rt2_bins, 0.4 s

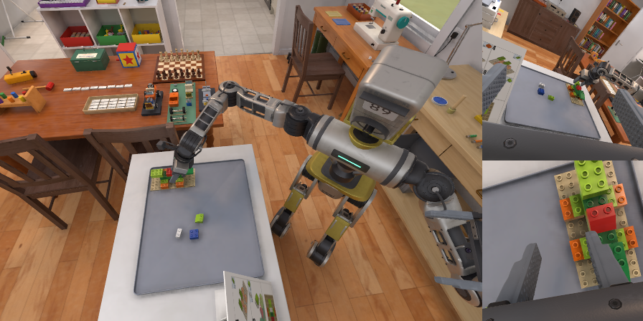R 429 -527 118, 32 -34 -88, -73 -69 0, 47. L 329 213 431, 49 -87 -7, -81 -49 32, 110. Base. Camera 676 -11 869, -49 -36 -79, -61 79 2

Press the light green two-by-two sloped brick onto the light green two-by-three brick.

0 150 199 121 104 107 114 145 128 128 128 128 128 128 0 128 128 128
